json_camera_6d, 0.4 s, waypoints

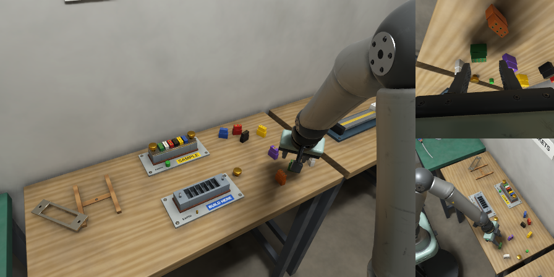R 266 55 823, 10 41 90, -95 -22 21, 48. Camera 632, 3 -77 -64
{"arm": {"position": [0.266, 0.055, 0.823], "rotation": [-0.284, 0.884, -0.372, -0.953, -0.220, 0.208], "gripper": 0.048}}

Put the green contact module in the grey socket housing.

{"arm": {"position": [0.278, 0.059, 0.832], "rotation": [-0.317, 0.877, -0.361, -0.940, -0.239, 0.245], "gripper": 0.048}}
